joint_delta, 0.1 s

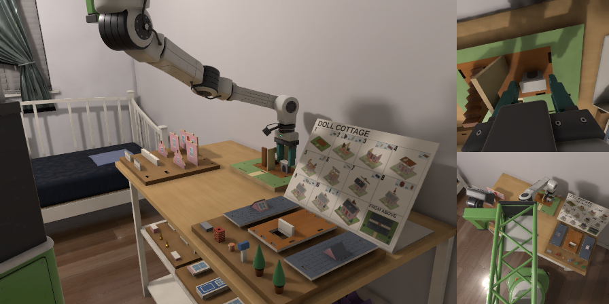R joints -6 62 84 42 -67 -73 -12, 887 -217 869, 0 0 -100, -43 -90 0, 58. Torso joints 574. Base. Camera -341 -763 1314, 79 53 -29, 55 -84 -3

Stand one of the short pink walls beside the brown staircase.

R478520506551494470475500
